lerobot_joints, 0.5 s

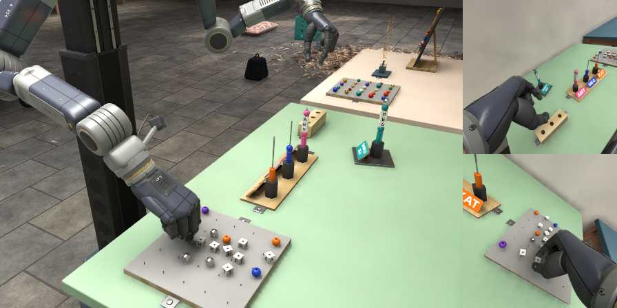R joints 96 35 -99 81 52 -42 -14, 450 -338 17, -1 14 -99, 100 7 0, 3, tips 15 33 125, 16 59 126, 6 44 72, -10 40 64, -21 39 58. L joints 67 24 -35 95 62 -92 -30, 451 301 205, 1 -41 -91, -93 33 -15, 18, tips 15 -23 124, 15 -71 126, 6 -43 74, -10 -40 66, -21 -39 59. Torso joints 704. Base. Camera 824 -792 487, -45 76 -47, 86 51 0
{"right_j1.pos": 96.3, "right_j2.pos": 34.9, "right_j3.pos": -99.2, "right_j4.pos": 81.4, "right_j5.pos": 51.5, "right_j6.pos": -42.5, "right_j7.pos": -13.6, "right_grip.pos": 3, "right_thumb_x.pos": 15.2, "right_thumb_y.pos": 33.3, "right_thumb_z.pos": 124.8, "right_index_x.pos": 15.6, "right_index_y.pos": 59.1, "right_index_z.pos": 126.0, "right_middle_x.pos": 6.4, "right_middle_y.pos": 43.7, "right_middle_z.pos": 71.6, "right_ring_x.pos": -9.9, "right_ring_y.pos": 40.2, "right_ring_z.pos": 63.8, "right_little_x.pos": -21.4, "right_little_y.pos": 39.1, "right_little_z.pos": 57.7, "left_j1.pos": 67.5, "left_j2.pos": 24.0, "left_j3.pos": -35.2, "left_j4.pos": 94.6, "left_j5.pos": 61.9, "left_j6.pos": -91.7, "left_j7.pos": -30.5, "left_grip.pos": 19, "left_thumb_x.pos": 15.2, "left_thumb_y.pos": -23.4, "left_thumb_z.pos": 124.2, "left_index_x.pos": 15.3, "left_index_y.pos": -70.5, "left_index_z.pos": 125.6, "left_middle_x.pos": 6.3, "left_middle_y.pos": -43.2, "left_middle_z.pos": 74.1, "left_ring_x.pos": -9.8, "left_ring_y.pos": -40.0, "left_ring_z.pos": 66.2, "left_little_x.pos": -21.1, "left_little_y.pos": -38.8, "left_little_z.pos": 59.5, "t1.pos": 704.5, "forward.pos": 0.0, "left.pos": 0.0, "turn_left.pos": 0.0}

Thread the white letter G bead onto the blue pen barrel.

{"right_j1.pos": 96.6, "right_j2.pos": 37.6, "right_j3.pos": -97.8, "right_j4.pos": 89.6, "right_j5.pos": 49.4, "right_j6.pos": -48.7, "right_j7.pos": -7.0, "right_grip.pos": 0, "right_thumb_x.pos": 15.2, "right_thumb_y.pos": 36.6, "right_thumb_z.pos": 124.7, "right_index_x.pos": 16.5, "right_index_y.pos": 56.1, "right_index_z.pos": 125.5, "right_middle_x.pos": 6.4, "right_middle_y.pos": 43.5, "right_middle_z.pos": 71.6, "right_ring_x.pos": -9.9, "right_ring_y.pos": 40.3, "right_ring_z.pos": 63.9, "right_little_x.pos": -21.0, "right_little_y.pos": 39.0, "right_little_z.pos": 58.3, "left_j1.pos": 67.5, "left_j2.pos": 24.0, "left_j3.pos": -35.2, "left_j4.pos": 94.6, "left_j5.pos": 61.9, "left_j6.pos": -91.7, "left_j7.pos": -30.5, "left_grip.pos": 19, "left_thumb_x.pos": 15.1, "left_thumb_y.pos": -23.0, "left_thumb_z.pos": 124.1, "left_index_x.pos": 14.9, "left_index_y.pos": -69.9, "left_index_z.pos": 124.8, "left_middle_x.pos": 6.3, "left_middle_y.pos": -43.3, "left_middle_z.pos": 74.3, "left_ring_x.pos": -9.9, "left_ring_y.pos": -40.0, "left_ring_z.pos": 65.9, "left_little_x.pos": -20.8, "left_little_y.pos": -38.8, "left_little_z.pos": 59.5, "t1.pos": 704.5, "forward.pos": 0.1, "left.pos": 0.0, "turn_left.pos": 0.0}
